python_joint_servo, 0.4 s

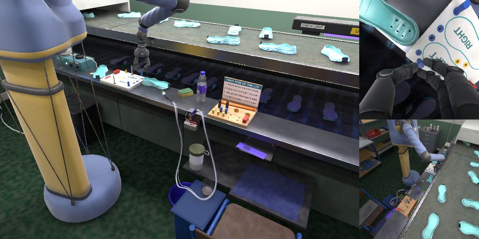R joints 70 47 -103 103 -64 -15 28, 632 -262 838, -4 6 -100, -42 91 8, 1, tips 0 -12 176, 15 18 178, -15 5 176. Torso joints 915. Base. Camera -1011 -1080 1562, 80 24 -55, 30 -96 1
arm.servo_j([1.218, 0.821, -1.792, 1.801, -1.123, -0.270, 0.494])
arm.gripper.move(0.001)
arm.move_thumb(0.000, -0.012, 0.176)
arm.move_index(0.015, 0.018, 0.178)
arm.move_middle(-0.015, 0.005, 0.176)
torso.move(0.915)
base.move(0.000, 0.000, 0.000)

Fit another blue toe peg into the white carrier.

arm.servo_j([1.217, 0.822, -1.793, 1.798, -1.124, -0.264, 0.486])
arm.gripper.move(0.000)
arm.move_thumb(0.000, -0.007, 0.174)
arm.move_index(0.015, 0.009, 0.175)
